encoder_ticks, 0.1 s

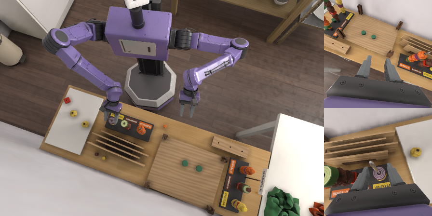R joints 140 18 40 121 -90 -63 -48, 532 -116 112, 65 -14 -74, -22 -98 0, 51. L joints 152 85 53 135 52 92 23, 473 301 249, 67 0 -74, 0 -100 0, 39. Torso joints 700. Base. Camera 701 207 1303, -23 -3 -97, -12 99 0
3639,2251,2505,3419,1020,1333,1500,51,3779,3016,2653,3581,2638,3092,2312,39,700,0,0,2048

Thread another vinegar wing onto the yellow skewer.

3682,2261,2512,3474,1040,1319,1523,51,3780,3017,2654,3583,2637,3093,2312,39,700,0,0,2048
